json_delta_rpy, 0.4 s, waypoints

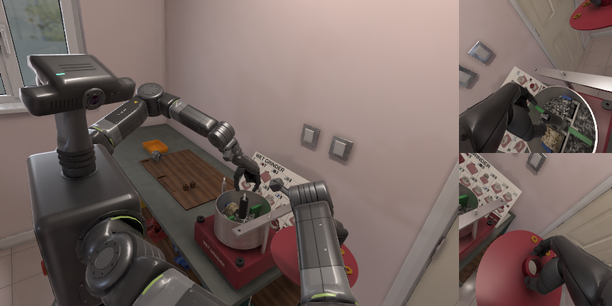R 425 -325 342, 0 0 -100, 100 1 0, 41, tips 15 17 124, 24 73 126, 6 74 125, -10 42 56, -22 41 51. L 494 9 307, 0 1 -100, -83 56 0, 28, tips 15 -17 125, 15 -76 125, 6 -44 74, -10 -40 67, -21 -39 60. Base. Camera -61 -550 812, 58 70 -43, 79 -60 8

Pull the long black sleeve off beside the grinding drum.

{"right": {"position": {"x": 0.0, "y": 0.0, "z": 0.3}, "grip": 0.28, "thumb": {"thumb_x": 2.3, "thumb_y": 29.7, "thumb_z": -7.3}, "index": {"index_x": -1.8, "index_y": -14.6, "index_z": -3.2}, "middle": {"middle_x": -0.5, "middle_y": -14.8, "middle_z": -4.2}, "ring": {"ring_x": -0.1, "ring_y": -0.2, "ring_z": 0.3}, "little": {"little_x": 0.4, "little_y": 0.0, "little_z": 0.1}}, "left": {"position": {"x": -1.4, "y": 1.7, "z": -55.2}, "rotation": {"roll": -0.8, "pitch": 0.4, "yaw": -0.5}, "thumb": {"thumb_x": -0.1, "thumb_y": -0.3, "thumb_z": 0.0}, "index": {"index_x": -0.1, "index_y": 0.1, "index_z": 0.1}, "middle": {"middle_x": 0.0, "middle_y": 0.0, "middle_z": 0.4}, "ring": {"ring_x": -0.1, "ring_y": -0.8, "ring_z": -0.4}, "little": {"little_x": 0.7, "little_y": 0.1, "little_z": -0.5}}}
